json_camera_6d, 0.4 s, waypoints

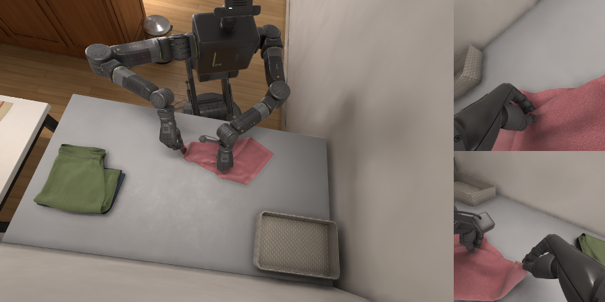R -205 -29 977, 23 40 89, -13 91 -38, 0, tips 17 44 125, 22 52 126, 8 50 126, -12 47 122, -27 49 110. L -36 59 1074, -12 13 98, 0 -99 13, 1, tips 15 -38 125, 21 -55 126, 8 -53 127, -12 -47 121, -28 -49 109. Base. Camera 1039, 12 -37 -92
{"right": {"position": [-0.205, -0.029, 0.977], "rotation": [0.965, 0.032, -0.260, -0.134, 0.914, -0.383], "gripper": 0.000, "thumb": [0.017, 0.044, 0.125], "index": [0.022, 0.052, 0.126], "middle": [0.008, 0.050, 0.126], "ring": [-0.012, 0.047, 0.122], "little": [-0.027, 0.049, 0.110]}, "left": {"position": [-0.036, 0.059, 1.074], "rotation": [-0.992, -0.011, -0.124, -0.005, -0.992, 0.128], "gripper": 0.001, "thumb": [0.015, -0.038, 0.125], "index": [0.021, -0.055, 0.126], "middle": [0.008, -0.053, 0.127], "ring": [-0.012, -0.047, 0.121], "little": [-0.028, -0.049, 0.109]}, "base": [0.000, 0.000, 0.000]}

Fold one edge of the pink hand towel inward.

{"right": {"position": [-0.205, -0.029, 0.977], "rotation": [0.965, 0.033, -0.261, -0.134, 0.914, -0.382], "gripper": 0.000, "thumb": [0.020, 0.084, 0.101], "index": [0.018, 0.027, 0.114], "middle": [0.005, 0.039, 0.119], "ring": [-0.012, 0.047, 0.122], "little": [-0.027, 0.049, 0.110]}, "left": {"position": [-0.031, 0.049, 1.059], "rotation": [-0.992, -0.021, -0.124, -0.001, -0.984, 0.176], "gripper": 0.000, "thumb": [0.021, -0.082, 0.101], "index": [0.019, -0.030, 0.115], "middle": [0.005, -0.039, 0.119], "ring": [-0.012, -0.047, 0.121], "little": [-0.028, -0.049, 0.109]}, "base": [0.000, 0.000, 0.000]}
